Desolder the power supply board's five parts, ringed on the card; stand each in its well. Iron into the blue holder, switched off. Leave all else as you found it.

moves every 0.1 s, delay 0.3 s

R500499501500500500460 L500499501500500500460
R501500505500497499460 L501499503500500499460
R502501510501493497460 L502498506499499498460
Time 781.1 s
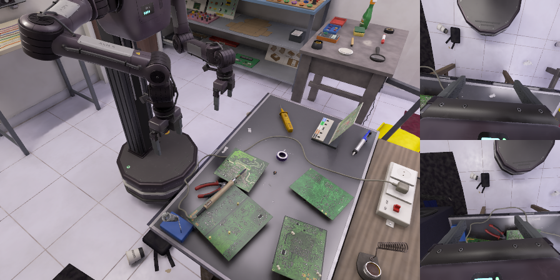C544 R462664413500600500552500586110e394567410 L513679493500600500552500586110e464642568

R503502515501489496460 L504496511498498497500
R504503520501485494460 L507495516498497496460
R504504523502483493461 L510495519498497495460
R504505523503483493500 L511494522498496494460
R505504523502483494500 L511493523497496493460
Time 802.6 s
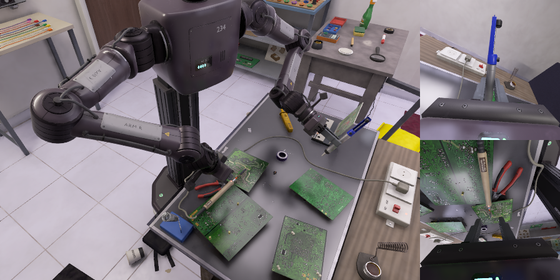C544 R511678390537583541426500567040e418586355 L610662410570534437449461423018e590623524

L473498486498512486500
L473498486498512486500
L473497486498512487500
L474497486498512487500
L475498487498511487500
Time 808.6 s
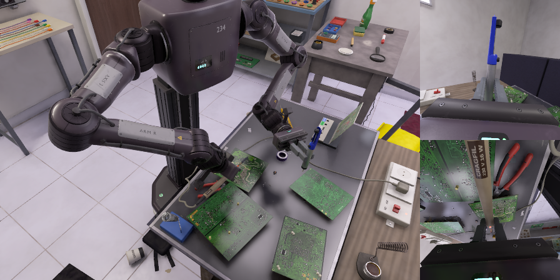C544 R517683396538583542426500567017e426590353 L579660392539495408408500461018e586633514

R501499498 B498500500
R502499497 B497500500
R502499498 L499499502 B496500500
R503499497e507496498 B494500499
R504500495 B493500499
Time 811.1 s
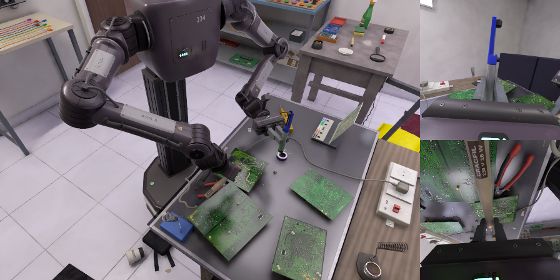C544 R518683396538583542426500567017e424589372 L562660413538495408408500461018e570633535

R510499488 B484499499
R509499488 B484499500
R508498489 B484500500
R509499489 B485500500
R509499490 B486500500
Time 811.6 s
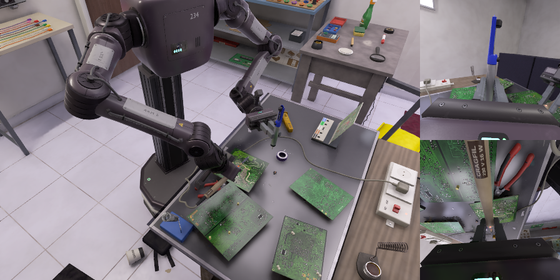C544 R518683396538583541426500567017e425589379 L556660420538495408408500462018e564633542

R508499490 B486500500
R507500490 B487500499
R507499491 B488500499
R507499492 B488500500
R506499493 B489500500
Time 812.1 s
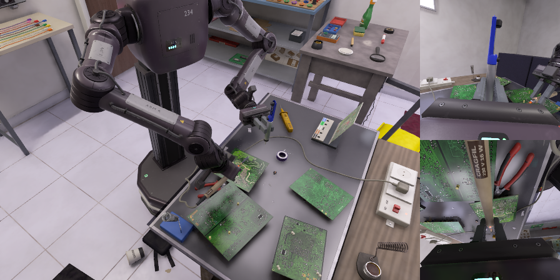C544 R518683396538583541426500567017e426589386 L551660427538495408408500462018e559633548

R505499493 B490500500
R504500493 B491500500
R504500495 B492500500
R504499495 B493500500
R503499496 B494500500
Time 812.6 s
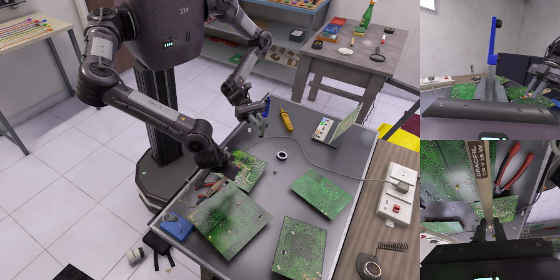C544 R518683396538583541426500567017e427589392 L547660432538495408408500462018e555633553

R502499497 B495500500
R502499497 B496500500
B497500500
R500499500 B498500500
hold
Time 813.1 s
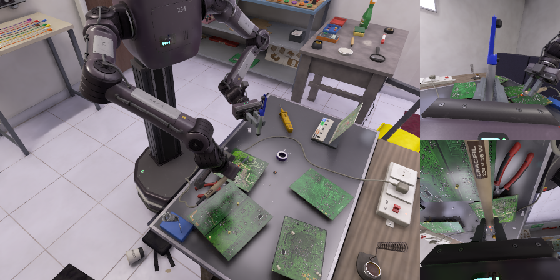C544 R518683396538583541426500567017e428590396 L545660435538495408408500462018e553633556

hold
hold
R500498501496498500500
R500496502492496499500
R500495502488493499500
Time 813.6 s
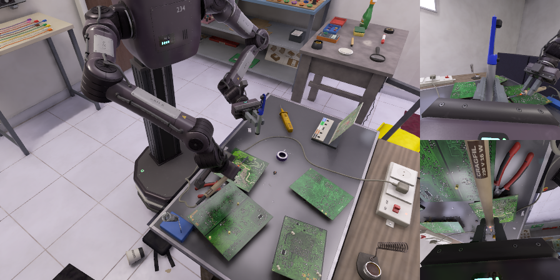C544 R518683396538583541426500567017e428590397 L544660435538495408408500462018e552633557

R500495501485492499500
R501494502484491498500
R502494502484491498500
R502494502484491499500
R501494502484491499500
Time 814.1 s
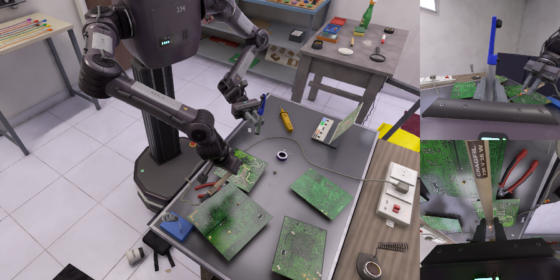C544 R518681397536588530420512559017e427586396 L544660435538495408408500462018e552633557

R501493502484491498500
R502493502484492498500
R502494502484492498500
R502493502484491498500e507488503
R502493502485491499500
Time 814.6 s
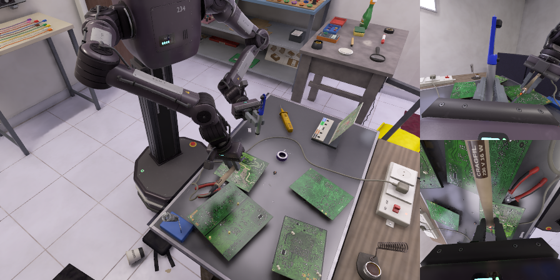C544 R520678397536593508412531537017e428579396 L544660435538495408408500462018e552633557

R502492501484491499500
R502493501484491498500
R502492502484492498500
R502492502484492498500
R503492502484491498500
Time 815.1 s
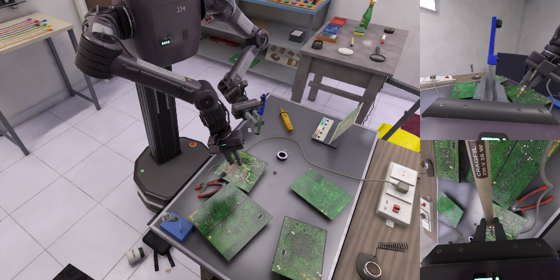C544 R522675398539591487409541511017e430573398 L544660435538495408408500462018e552633557

R503492503484491498500e504501501
R502492502484491499500e503504500
R502492502485492498500e505499502
R503492503485491498500e504502501
R503491503484491498500e501507499
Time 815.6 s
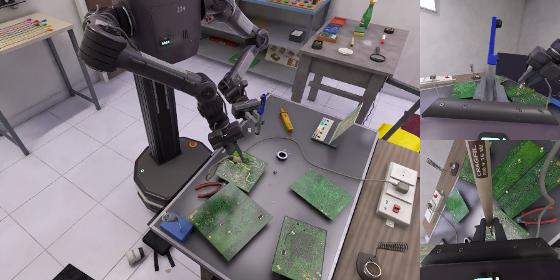C544 R524671399547582467412544482017e433570399 L544660435538495408408500462018e552633557

R503491503484492498500e502505500
R502492503484492498500e503503501
R502491503484491498500e502503500
R502492503487492499500e502499501
R501494502490494499500e503501500
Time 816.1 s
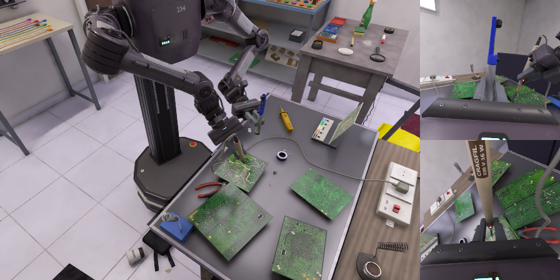C544 R526667400556568453418537456017e434572399 L544660435538495408408500462018e552633557

R501495502493496499500e499503499
R500497501495498499500e499504499
hold
hold
hold
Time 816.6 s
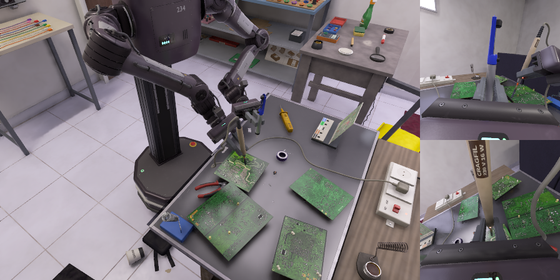C544 R527663402564555447426527438017e435572399 L544660435538495408408500462018e552633557

hold
hold
R498498502
hold
hold
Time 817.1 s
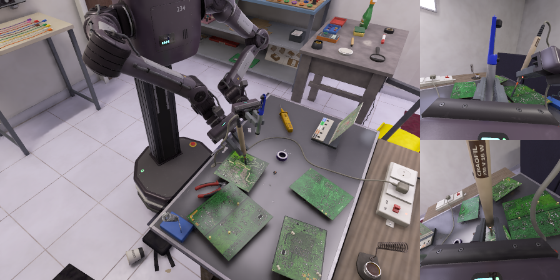C544 R527663402565554446427526437017e435573399 L544660435538495408408500462018e552633557

hold
R505494495500502500500 L500507492
R511489489500506500500 L501515483
R516485484500509501500 L501523474
R519482482500510501500 L502527469
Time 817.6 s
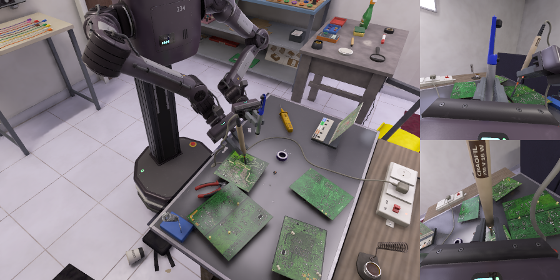C544 R527663402565554446427526437017e434573399 L544660435538495408408500462018e552633557

R520485487500508500500 L502525472
R520490494499505500500 L501521478
R521494500 L499514486
R520498503 L499507492
R512503503 L500502497
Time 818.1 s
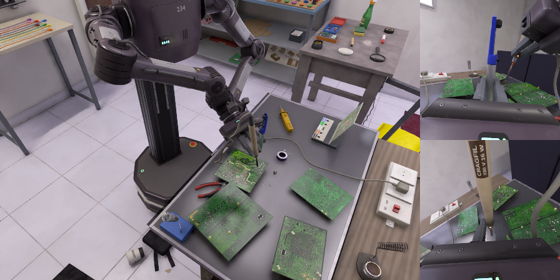C544 R537656394556555438418526449017e439579400 L546673421538494408408500462018e546642545

R505508501
R501512501
R499516501
R498523501e509507503
R498528500e510510505
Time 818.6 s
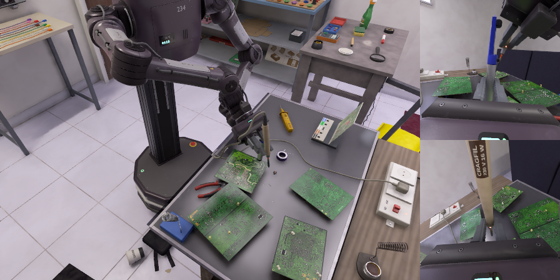C544 R545657394555554436417525450017e447582404 L546677417538495408408500462018e543644540

R498528500e510511506 L499495499499499499500
R497526501498500501500
R496521501 L498494499
R496516500
R497510500
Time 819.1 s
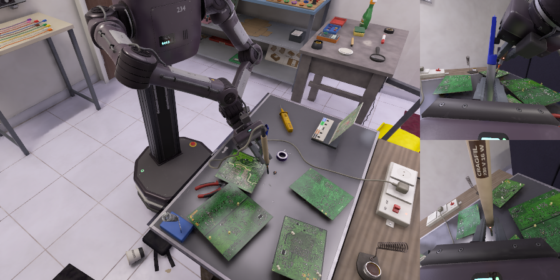C544 R546668394556555438417528451017e449586405 L546679417539497408408500461018e544644541

hold
hold
R496498500
R496489500495500502500
R493490502495496502500 L500495500497500501500
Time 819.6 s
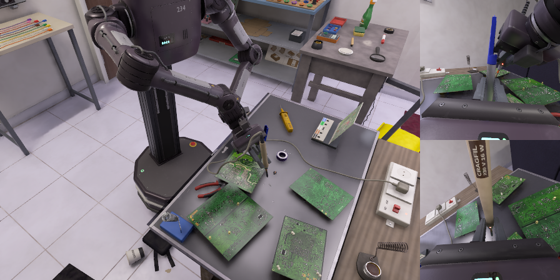C544 R546672394556556439418529451017e449587405 L546680417539497408408500461018e543644541

R489495505497491501500 L501502502497500502500
R487500510498488500500 L502506504497500504500
R489503515499489500500 L500509505497501505500
R492510524500493500500 L501508504497500504500
R496515531 L501507503498500503500
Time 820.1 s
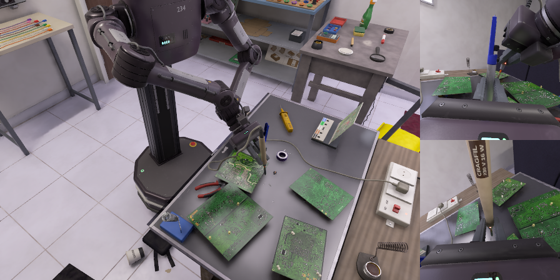C544 R543668395559555440421526445017e447583404 L547678417539493408408497461018e543645540

R498515528 L501505503499500502500
R498512521e511512505 L500502502499500501500
R497508514e508507504
R496505509e504505503
R497501505e502502502
